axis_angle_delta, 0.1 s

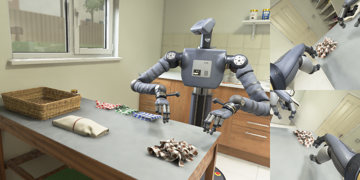R 581 -105 86, 42 19 -89, 82 34 46, 32, tips 15 24 124, 23 71 125, 6 71 125, -10 40 66, -21 39 59. L 609 123 84, 39 -23 -89, -77 44 -45, 31, tips 15 -24 124, 24 -71 125, 7 -70 125, -10 -40 66, -21 -39 59. Base. Camera 1599 169 463, -89 -40 -21, -42 91 4

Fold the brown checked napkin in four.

right position: 1.8 -0.5 -1.4; rotation: 0.33 -0.74 0.59 4.2; gripper: 3.4; thumb: 0.0 -0.2 0.0; index: 0.0 0.0 0.0; middle: 0.0 0.1 0.0; ring: 0.0 0.1 0.0; little: 0.0 0.0 0.0
left position: 1.5 -0.1 -1.3; rotation: -0.45 -0.76 -0.47 4.3; gripper: 3.4; thumb: 0.0 0.2 0.1; index: 0.0 -0.1 0.1; middle: 0.0 -0.1 0.1; ring: 0.0 0.0 0.0; little: 0.1 0.0 0.0
base: 0.0 0.0 0.0
